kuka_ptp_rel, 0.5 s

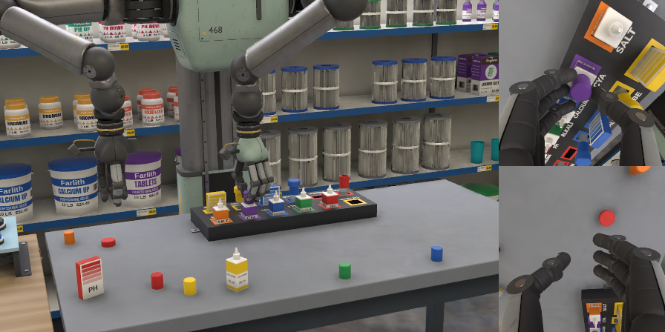R joints 92 82 -122 134 -67 -20 -42, 285 -361 137, 1 0 -100, -100 0 -1, 28, tips 0 -24 145, 23 22 147, 0 22 146, -23 22 146. L joints 92 -7 -125 117 -56 -13 -128, 265 -27 98, 0 0 -100, -92 -39 0, 25, tips 0 19 144, 23 -15 145, 0 -23 148, -23 -14 145. Torso joints 911. Base. Camera 1869 -569 608, -92 31 -25, 33 94 -3

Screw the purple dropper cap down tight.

R: PTP_REL {A1 -0.02, A2 0.04, A3 -0.01, A4 0.00, A5 0.03, A6 -0.02, A7 -0.05}
L: PTP_REL {A1 -6.61, A2 4.08, A3 6.03, A4 -0.92, A5 -8.74, A6 -3.18, A7 60.64}
L: GRIP(35.9)
L: SET_thumb({thumb_x 0.0, thumb_y 1.5, thumb_z 1.0})
L: SET_index({index_x 0.0, index_y -2.7, index_z 1.0})
L: SET_middle({middle_x 0.0, middle_y 1.9, middle_z -0.2})
L: SET_ring({ring_x 0.0, ring_y -3.9, ring_z 1.2})
